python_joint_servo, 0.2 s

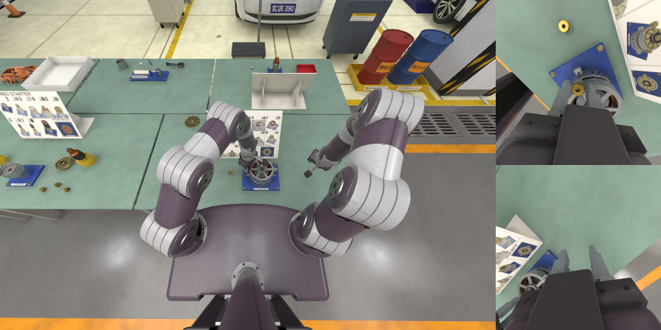R joints 23 13 50 108 0 -14 14, 395 -328 220, 37 -15 -92, -58 -81 -10, 41. L joints -28 48 31 82 0 20 78, 416 -2 128, 0 0 -100, 77 -64 0, 34. Torso joints 868. Base. Head 0 62. Camera 7 -2 925, 47 0 -88, 0 -100 0
right.servo_j([0.395, 0.228, 0.873, 1.879, -0.008, -0.253, 0.252])
right.gripper.move(0.041)
left.servo_j([-0.491, 0.834, 0.538, 1.430, 0.004, 0.342, 1.359])
left.gripper.move(0.034)
torso.move(0.868)
base.move(0.000, 0.000, 0.000)
head.move(0.001, 1.081)

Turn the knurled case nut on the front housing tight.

left.servo_j([-0.489, 0.834, 0.537, 1.429, 0.009, 0.344, 1.866])
head.move(0.000, 1.081)
